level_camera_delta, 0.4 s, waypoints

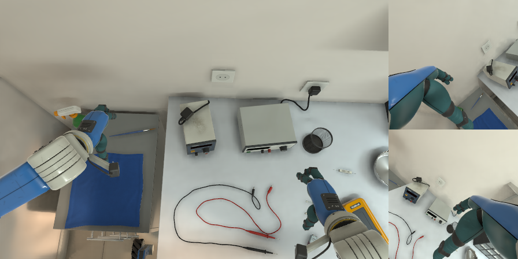R 257 686 49, 0 100 -1, 4 1 100, 96, tips 15 -12 123, 21 106 124, 4 106 125. L -219 672 200, 0 100 0, -4 0 -100, 96, tips 15 12 123, 21 -106 124, 4 -106 125. Base. Camera 1893, -1 95 31, 100 1 0

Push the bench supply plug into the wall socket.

R501500498500500500500 L500499499500500500500 B532451535
